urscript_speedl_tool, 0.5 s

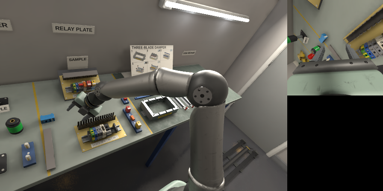R -159 582 466, -51 86 10, 84 52 -15, 70. Camera 696, 17 64 75, 96 -26 0

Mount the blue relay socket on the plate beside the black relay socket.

speedl(in_tool([-0.033, -0.143, 0.097, -0.25, 0.59, -1.10]), a=5)
rq_move(85)
